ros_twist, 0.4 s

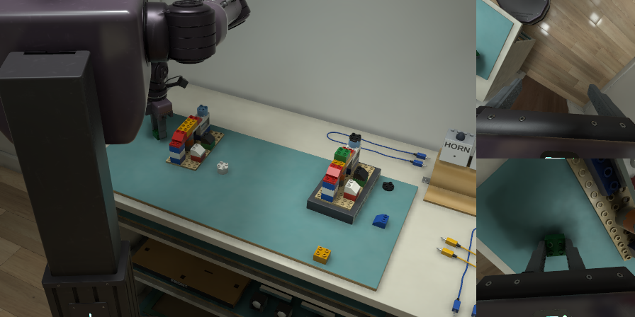R 486 -104 32, 0 0 -100, -85 -52 0, 30. L 432 353 455, 0 0 -100, 0 100 0, 110. Base. Camera -922 -262 991, 80 -5 -60, -5 -100 1

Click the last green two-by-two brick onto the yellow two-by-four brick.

right_twist: {linear: {x: -0.005, y: -0.006, z: 0.054}, angular: {x: 0.00, y: 0.00, z: 0.00}}
right_gripper: {position: 0.000}
left_twist: {linear: {x: 0.000, y: 0.000, z: 0.000}, angular: {x: 0.00, y: 0.00, z: 0.00}}
left_gripper: {position: 0.110}
cmd_vel: {linear: {x: 0.000, y: 0.000}, angular: {z: 0.000}}
